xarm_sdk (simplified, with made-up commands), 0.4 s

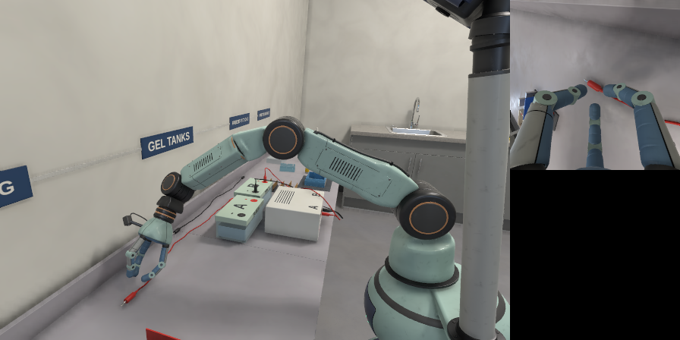R 644 217 55, 14 62 -77, -18 -75 -64, 28, tips 0 -22 147, 19 11 146, -19 11 147. Base. Camera 163 737 542, 28 -91 -29, -95 -31 3
arm.set_servo_cartesian([643.6, 216.7, 54.9, -140.5, 0.3, -13.1])
arm.set_gripper_position(167)
arm.move_thumb(0.0, -22.0, 146.7)
arm.move_index(19.2, 11.3, 146.4)
arm.move_middle(-18.9, 10.7, 147.0)
base.move(0.0, 0.0, 0.0)

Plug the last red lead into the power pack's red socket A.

arm.set_servo_cartesian([639.5, 214.9, 55.9, -140.5, 0.3, -6.2])
arm.set_gripper_position(169)
arm.move_index(19.4, 11.3, 146.4)
arm.move_middle(-18.8, 10.5, 147.0)
base.move(0.1, 0.0, 0.0)
